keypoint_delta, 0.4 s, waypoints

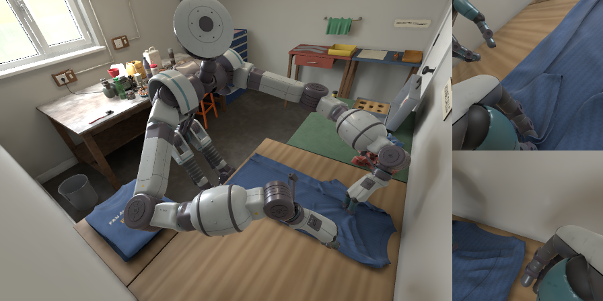R 256 692 376, 21 94 27, 80 0 -60, 30, tips 21 33 153, 30 83 155, 5 84 155. L 454 771 526, 0 100 0, 84 0 55, 0, tips 22 -52 151, 30 -71 154, 6 -66 153. Base. Camera 797, -5 63 77, 100 8 0

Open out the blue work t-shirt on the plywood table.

R500500500504500498497500503t500500500i500500500m500500500 L509501506510501506492501494t498509502i499498500m500494501 B500500500
